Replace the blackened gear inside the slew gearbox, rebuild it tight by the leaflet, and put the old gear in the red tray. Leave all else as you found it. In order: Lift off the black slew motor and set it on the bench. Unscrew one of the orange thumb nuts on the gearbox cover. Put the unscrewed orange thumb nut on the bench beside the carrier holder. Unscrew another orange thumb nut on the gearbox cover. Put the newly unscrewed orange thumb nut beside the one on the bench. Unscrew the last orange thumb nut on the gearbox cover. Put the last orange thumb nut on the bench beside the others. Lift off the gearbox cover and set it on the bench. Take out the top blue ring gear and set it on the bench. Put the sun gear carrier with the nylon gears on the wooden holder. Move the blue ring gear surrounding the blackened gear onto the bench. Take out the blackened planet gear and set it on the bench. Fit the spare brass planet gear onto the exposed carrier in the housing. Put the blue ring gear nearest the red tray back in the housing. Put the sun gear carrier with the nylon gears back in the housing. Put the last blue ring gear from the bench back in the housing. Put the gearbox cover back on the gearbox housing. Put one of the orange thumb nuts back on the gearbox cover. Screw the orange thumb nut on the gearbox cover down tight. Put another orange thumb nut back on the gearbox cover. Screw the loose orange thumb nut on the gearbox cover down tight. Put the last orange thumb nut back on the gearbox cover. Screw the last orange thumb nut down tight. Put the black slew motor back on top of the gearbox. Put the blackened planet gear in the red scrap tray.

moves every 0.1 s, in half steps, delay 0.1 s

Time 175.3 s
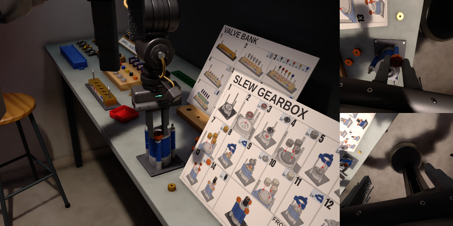C528 R484540354500600500483500401110e476463290 L489621441500600501412500452024e465524489

L498498499498382499500
L498498499500386500500e499500504
L498498499499384502500
L498496499500384500500
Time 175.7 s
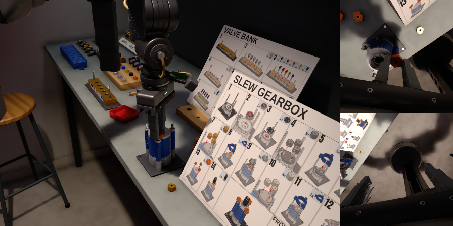C528 R484540354500600500483500401110e476463290 L489621441500600500476500403024e465525489

L498496499498382499500e497500500
L498496499498384499500
L498496499498386499500
L498496499497384500500
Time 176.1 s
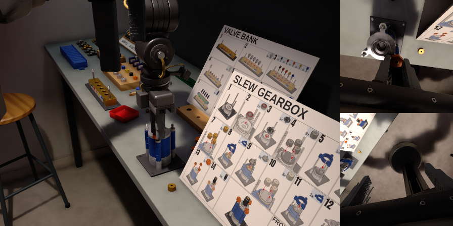C528 R484540354500600500483500401110e476463290 L489621441500600501557500418024e465525489

L498496499497382500500e497500500
L498496499498382499500
L498496499500382500500
L500496500498384499500
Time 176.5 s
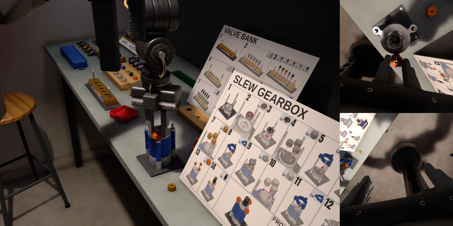C528 R484540354500600500483500401110e476463290 L489621441500600500599500487024e465526490

L500496500498386499500e497498500
L500494500500384500500
L498494499500386500500
L498494499500394500500
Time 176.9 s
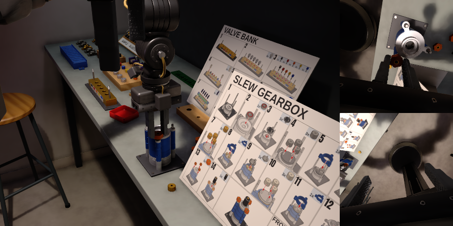C528 R484540354500600500483500401110e476463290 L489621441500600500576500565024e464527490

L500498500500410500500
L500500500500444500500
hold
hold
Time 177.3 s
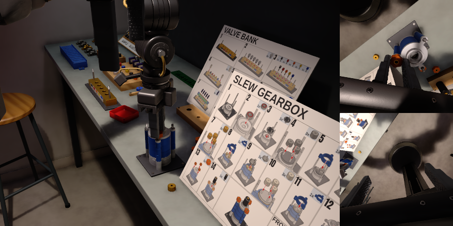C528 R484540354500600500483500401110e476463290 L489620441500600500533500594024e464527490

L500500500500500500500
L500496500
L499478502500506500500e496478502
L502460507500516500500
L516462534500534500500
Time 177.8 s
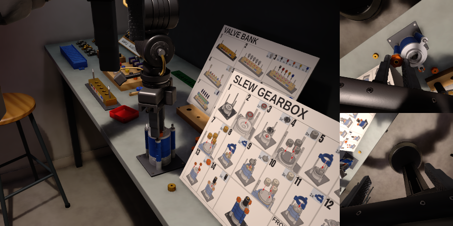C528 R484540354500600500483500401110e476463290 L489617442500600500536500593024e463524491

L530478564500552500500
L538498585500558500500
L543514591500558500500
L545522593503556500500
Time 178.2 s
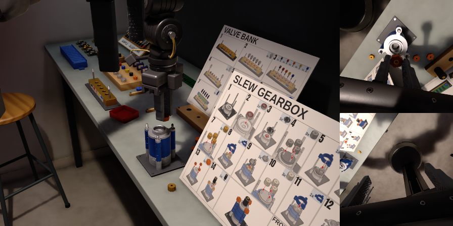C528 R484540354500600500483500401110e476463290 L495614455500600499566501575024e456524496

L543526589503554500500e488504508
L534544571501558498500
L527568552501562498500
L514590530501562498500
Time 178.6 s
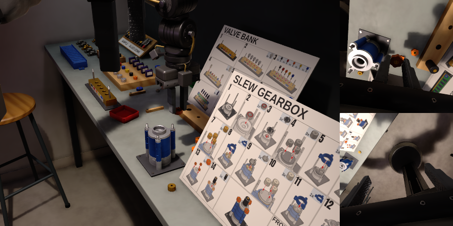C528 R484540354500600500483500401110e475463290 L504622471499600499591501543024e456528497

L505598512501556498500
L500590500501546498500
Re500498500 L500574497501534498500e512546492
L500550494500520497500e505538497
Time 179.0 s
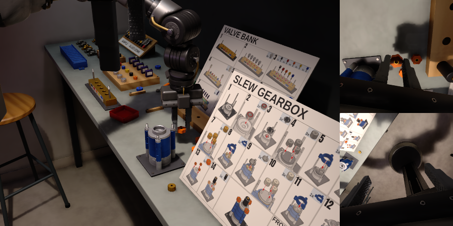C528 R484540354500600500483500401110e475463290 L505641474499600500600501507024e460537495

L500530497
L498514499
hold
hold
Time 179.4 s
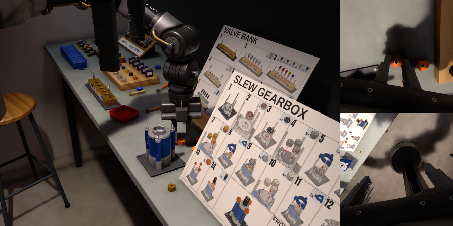C528 R484540354500600500483500401110e475463290 L505646474501600500600499501024e459540495

L500502500502500501510
hold
hold
hold
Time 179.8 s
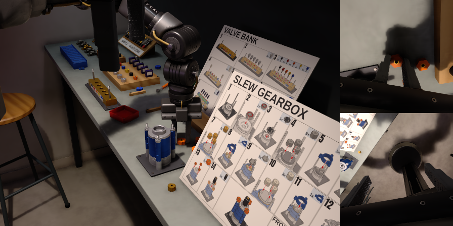C528 R484540354500600500483500401110e475463290 L505646474500600501600500501034e460540494

L500496500
L500474500
L498448499
L498420499500502500500
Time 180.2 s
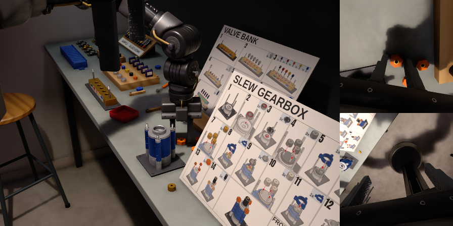C528 R484540354500600500483500401110e475463290 L505643474500600500600500501034e459538495

L498402496500504500512
L487400481
L474410462499504502500e485452506
L461430441499504502500e492460501
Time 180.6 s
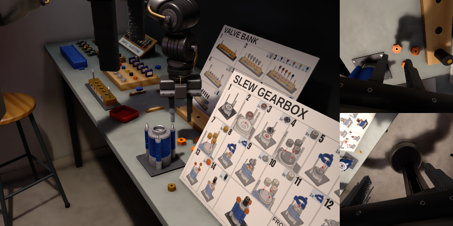C528 R484540354500600500483500401110e476463290 L503624472501600500600499499044e454528498

L452448423500504500500e497468497
L445468417502504501500
L446482418500506503500
L463520445
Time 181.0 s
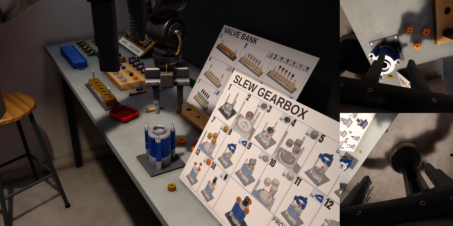C528 R484540354500600500483500401110e476463290 L493614456501600501600499496046e455523497

L482554472499502502500
L495556490499502502500
L498538499497502500495
L500516500
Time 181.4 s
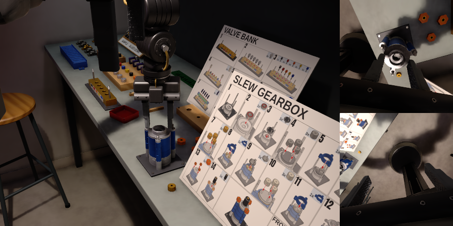C528 R484540354500600500483500401110e476463290 L490623451500600500600500494046e458529495

L498504499500500500500
hold
L501500498500500500495
hold
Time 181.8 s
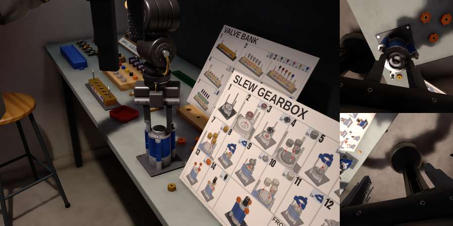C528 R484540354500600500483500401110e476463290 L490624451500600500600500494037e458529495

L500500500500500500495
hold
L500500500500500500495
hold
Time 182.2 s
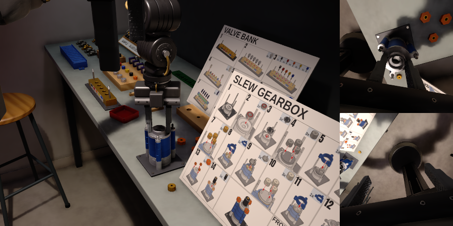C528 R484540354500600500483500401110e476463290 L490624451500600500600500494036e458529495

L500500500500500500504
hold
L500496500
L500478500
L499454502
L497434513e479456506
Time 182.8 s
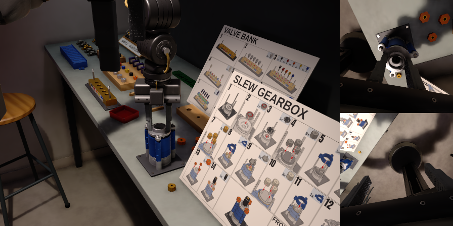C528 R484540354500600500483500401110e476463290 L490620451500600500600500494036e457527496

L494428529e466446513
L491458560e448464524
L489496588e436498535
L488526605e431522539
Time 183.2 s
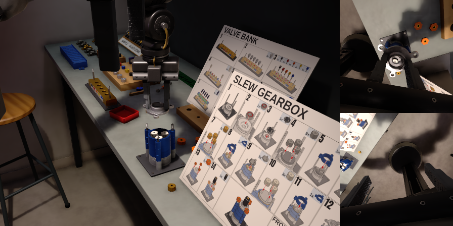C528 R484540354500600500483500401110e476463290 L488611462500600500600500494036e447520501

L489536603e438530534
L491558579e459542523
L494580550e484544513
L496598523e506552502
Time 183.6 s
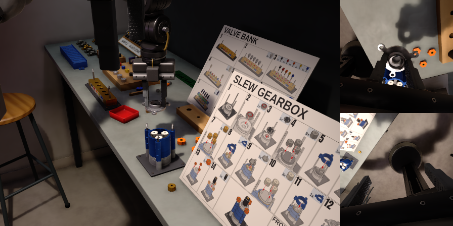C528 R484540354500600500483500401110e475463290 L486623479500600499600500494036e438528506

L500602506
L501596498
Re500498500 L501580498e515546494
L501556498
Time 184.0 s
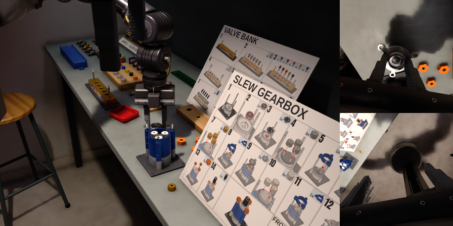C528 R484540354500600500483500401110e475463290 L486642480499600500600501494036e442538504

L500534497
hold
L500502497
hold
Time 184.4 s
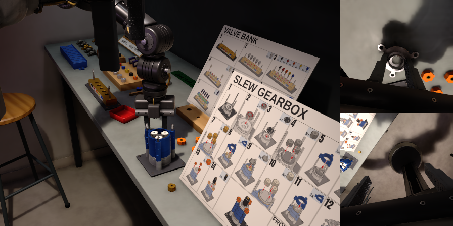C528 R484540354500600500483500401110e475463290 L486646480500600500600500494036e443541504

hold
L500502500501500498511
hold
hold
hold
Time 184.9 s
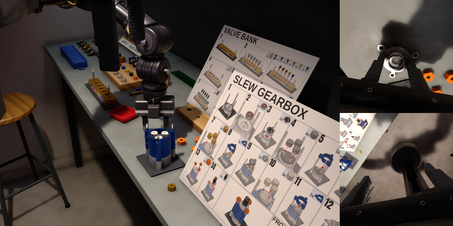C528 R484540354500600500483500401110e475463290 L486647480500600500600500494047e443541504

L500496500
L500474500
L500450500
L500422497
L498404493499498502522
